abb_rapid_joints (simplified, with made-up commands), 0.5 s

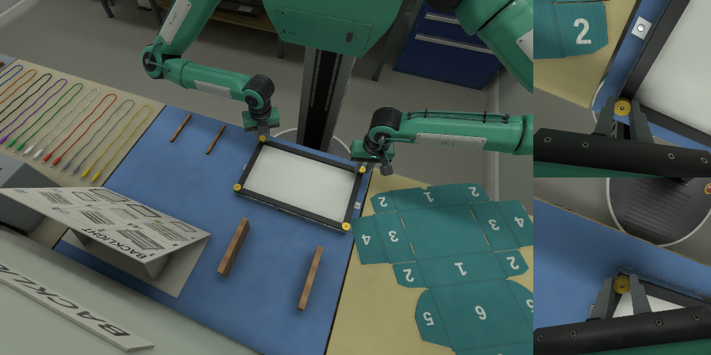R joints 28 38 -77 132 -144 98 53, 279 -118 815, 0 0 -100, -51 86 0, 22. L joints 58 57 -110 136 43 -74 -74, 280 224 815, -1 0 -100, 27 -96 0, 20. Torso joints 711. Base. Camera 793 131 1549, -44 -21 -87, -38 93 -3
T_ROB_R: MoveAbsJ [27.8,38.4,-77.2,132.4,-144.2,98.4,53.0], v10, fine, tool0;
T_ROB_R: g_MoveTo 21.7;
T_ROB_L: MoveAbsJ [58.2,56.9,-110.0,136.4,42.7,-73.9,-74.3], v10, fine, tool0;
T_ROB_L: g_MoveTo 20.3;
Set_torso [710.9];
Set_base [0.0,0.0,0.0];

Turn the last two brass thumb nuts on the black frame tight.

T_ROB_R: MoveAbsJ [23.0,37.3,-72.1,132.4,-146.4,100.8,114.1], v50, fine, tool0;
T_ROB_R: g_MoveTo 0.0;
T_ROB_L: MoveAbsJ [69.8,53.8,-123.3,136.4,42.9,-68.4,-133.0], v150, fine, tool0;
T_ROB_L: g_MoveTo 0.3;
Set_base [0.1,0.2,0.0];
